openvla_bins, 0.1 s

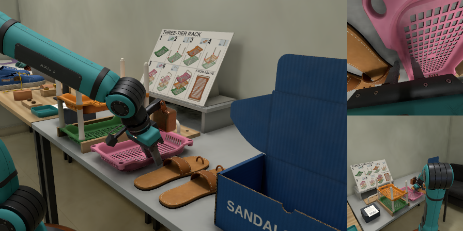R -58 126 941, 28 76 58, -66 -29 69, 31. Base. Camera 1195, 1 -96 -29

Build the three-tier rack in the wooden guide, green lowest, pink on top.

128 128 128 128 128 128 0 128 128 128
